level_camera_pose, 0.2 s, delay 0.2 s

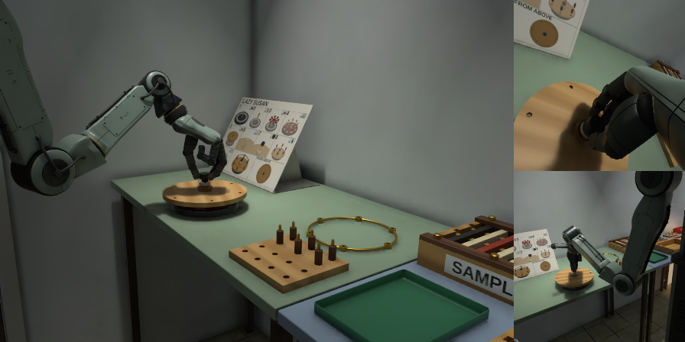R -138 282 1154, 1 100 0, 100 0 4, 21, tips 13 33 148, 32 73 150, 7 72 150, -14 52 67. Base. Camera 380, 0 23 97, 100 -1 0
R465570538501600500600500504021t500500500i500500500m500500500r500500500 B500500500

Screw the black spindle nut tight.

R465571539500600500600500503027t500496500i500505500m500504500
